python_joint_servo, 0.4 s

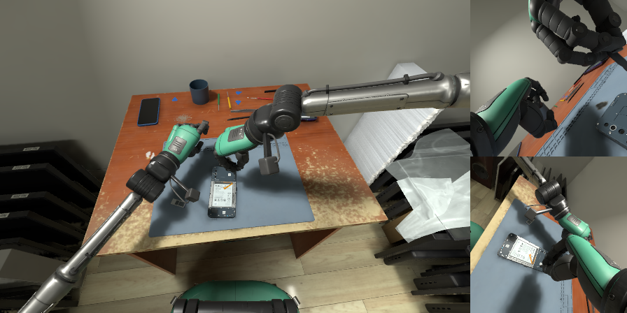R joints 107 37 -113 114 86 -38 -4, 426 4 845, 6 -8 -99, 19 98 -7, 0, tips 13 38 124, 21 48 122, 4 54 123, -9 33 67, -19 34 62. L joints 6 29 -24 111 -5 -8 22, 548 95 824, 73 -26 -63, -52 38 -76, 10, tips 17 -29 107, 18 -65 108, 6 -43 74, -10 -40 66, -21 -40 60. Torso joints 217. Base. Head 0 44. Camera 148 0 1259, 60 0 -80, 0 -100 0
right.servo_j([1.862, 0.654, -1.971, 1.986, 1.505, -0.657, -0.073])
right.gripper.move(0.000)
right.move_thumb(0.013, 0.038, 0.124)
right.move_index(0.021, 0.048, 0.122)
right.move_middle(0.004, 0.054, 0.123)
right.move_ring(-0.009, 0.033, 0.067)
right.move_little(-0.019, 0.034, 0.062)
left.servo_j([0.101, 0.511, -0.413, 1.933, -0.085, -0.145, 0.379])
left.gripper.move(0.010)
left.move_thumb(0.017, -0.029, 0.107)
left.move_index(0.018, -0.065, 0.108)
left.move_middle(0.006, -0.043, 0.074)
left.move_ring(-0.010, -0.040, 0.066)
left.move_little(-0.021, -0.040, 0.060)
torso.move(0.217)
base.move(0.000, 0.000, 0.000)
head.move(0.003, 0.766)

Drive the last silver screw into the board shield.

right.servo_j([1.869, 0.639, -1.980, 2.057, 1.176, -0.729, 0.492])
right.move_thumb(0.011, 0.046, 0.122)
right.move_index(0.020, 0.047, 0.122)
right.move_middle(0.005, 0.049, 0.120)
right.move_little(-0.018, 0.034, 0.063)
left.move_thumb(0.017, -0.028, 0.107)
left.move_ring(-0.010, -0.040, 0.065)
head.move(0.004, 0.766)
